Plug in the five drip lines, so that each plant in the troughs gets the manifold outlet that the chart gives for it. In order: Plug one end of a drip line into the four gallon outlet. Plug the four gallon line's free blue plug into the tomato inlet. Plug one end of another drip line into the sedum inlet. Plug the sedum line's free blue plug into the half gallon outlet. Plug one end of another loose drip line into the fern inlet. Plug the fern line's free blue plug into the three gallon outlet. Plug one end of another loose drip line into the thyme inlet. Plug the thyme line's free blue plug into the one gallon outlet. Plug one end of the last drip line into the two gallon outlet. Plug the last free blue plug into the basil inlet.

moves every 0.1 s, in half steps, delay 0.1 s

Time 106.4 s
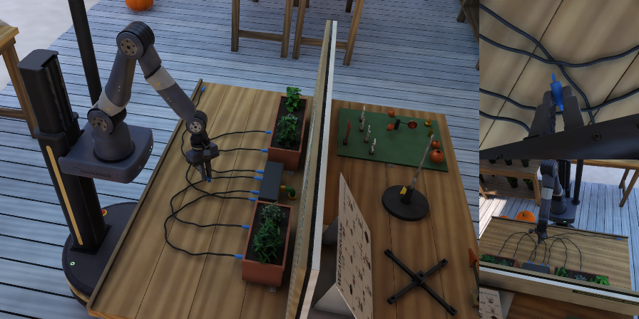C542 R481789547515597479422499438012e424664574

R570506511500464500500
R567506510502464499500
R567506508502464499500
R566508506499466498500
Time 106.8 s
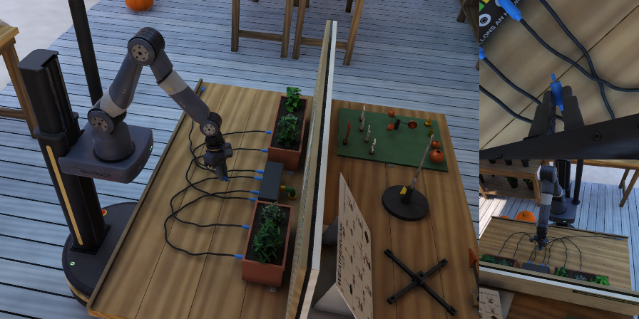C542 R496791549521597485441500419012e432669573

R568510505499464498500
R567512503500464500500
R564514500500466500500
R557518499500468500500
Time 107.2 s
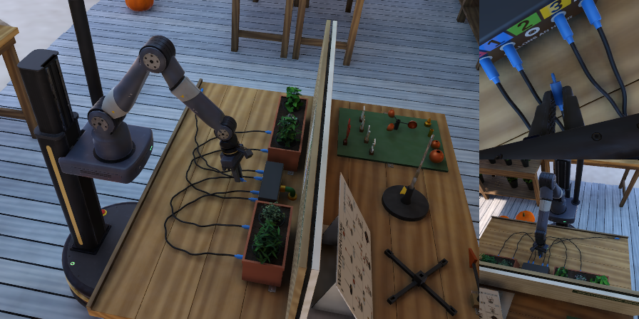C542 R509793550523597490461500408012e440675571

R542516498502474499500
R525508497501484497500
R508502497499494498500
R497498499
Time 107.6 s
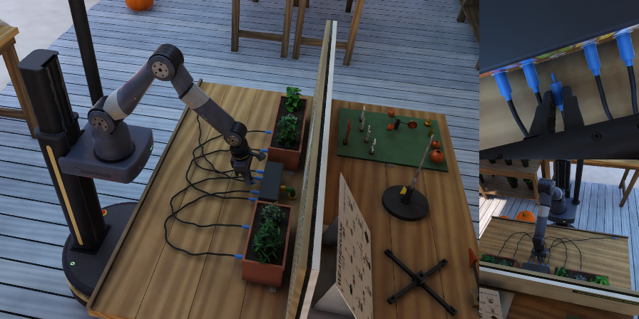C542 R519796550525597495480500402012e446680569

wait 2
R498498501
hold
R496496501
hold
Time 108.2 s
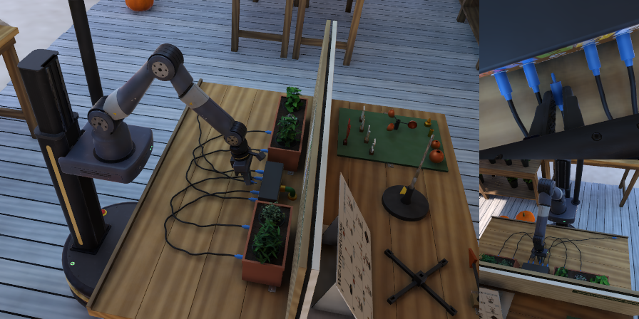C542 R519796550525597495480500402012e446680569

hold
hold
R505498490
R510498481
R512498481
